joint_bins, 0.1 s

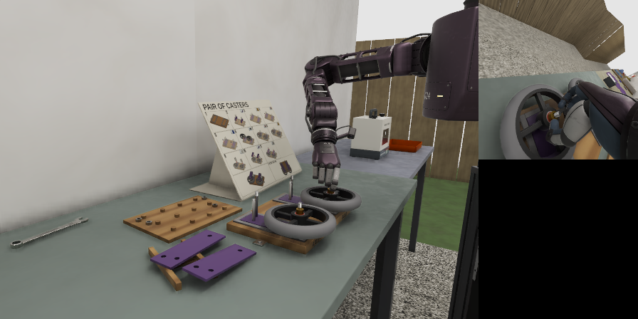R joints 86 36 -120 122 67 -28 2, 342 6 67, 0 0 -100, 0 100 0, 13, tips 14 21 91, 14 58 92, 6 36 62, -8 34 55, -18 32 50. Torso joints 707. Base. Camera 493 803 307, 9 -97 -21, -100 -9 1

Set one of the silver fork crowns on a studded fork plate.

129 128 128 128 129 128 127 42 128 128 128 128 128 128 128 128 128 128 128 128 128 128 128 128 128 128 128
